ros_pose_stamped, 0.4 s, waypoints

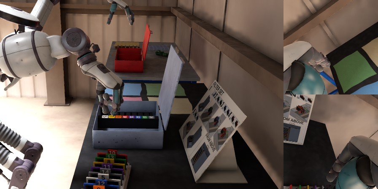R 683 -739 1118, 1 0 -100, 84 -55 1, 0, tips 21 43 153, 24 72 154, 9 54 92. L 686 307 1282, 0 0 -100, -100 0 0, 119, tips 21 13 152, 30 -130 154, 6 -130 154. Base. Camera 745 -1747 1535, 4 94 -34, 100 -3 3
right_pose: {position: {x: 0.6827, y: -0.7393, z: 1.1180}, orientation: {x: 0.880, y: 0.475, z: 0.003, w: 0.002}}
right_gripper: {position: 0.0000}
right_thumb: {thumb_x: 0.0213, thumb_y: 0.0429, thumb_z: 0.1527}
right_index: {index_x: 0.0242, index_y: 0.0723, index_z: 0.1544}
right_middle: {middle_x: 0.0085, middle_y: 0.0541, middle_z: 0.0923}
left_pose: {position: {x: 0.6861, y: 0.3069, z: 1.2815}, orientation: {x: 0.707, y: -0.707, z: 0.000, w: 0.000}}
left_gripper: {position: 0.1190}
left_thumb: {thumb_x: 0.0214, thumb_y: 0.0135, thumb_z: 0.1519}
left_index: {index_x: 0.0299, index_y: -0.1296, index_z: 0.1536}
left_middle: {middle_x: 0.0058, middle_y: -0.1301, middle_z: 0.1545}
base: {forward: 0.0000, left: 0.0000, turn_left: 0.000}

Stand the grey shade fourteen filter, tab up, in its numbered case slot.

right_pose: {position: {x: 0.6801, y: -0.7712, z: 1.0739}, orientation: {x: 0.910, y: 0.415, z: 0.003, w: 0.002}}
right_gripper: {position: 0.0022}
right_thumb: {thumb_x: 0.0214, thumb_y: 0.0414, thumb_z: 0.1535}
right_index: {index_x: 0.0233, index_y: 0.0745, index_z: 0.1551}
right_middle: {middle_x: 0.0085, middle_y: 0.0544, middle_z: 0.0929}
left_pose: {position: {x: 0.6861, y: 0.3066, z: 1.2817}, orientation: {x: 0.707, y: -0.707, z: 0.001, w: 0.000}}
base: {forward: -0.0001, left: 0.0000, turn_left: 0.000}
